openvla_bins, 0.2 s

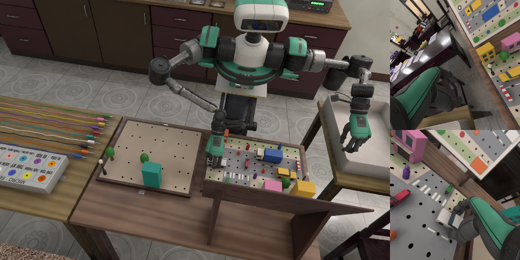R 99 144 1174, -5 68 73, -16 71 -68, 35, tips 16 21 124, 24 71 126, 6 71 125, -10 43 56, -22 41 51. L 601 61 1034, -5 68 73, 1 -73 68, 25, tips 15 -27 124, 24 -67 125, 7 -67 125, -10 -40 66, -22 -39 60. Base. Camera 1790, 5 -68 -73

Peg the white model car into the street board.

127 122 122 128 128 128 121 128 124 128 128 132 128 128 131 128 128 126 131 128 128 130 128 128 128 128 128 128 69 128 128 128 128 128 128 128 128 128 128 128 128 128 128 128 128 128 128
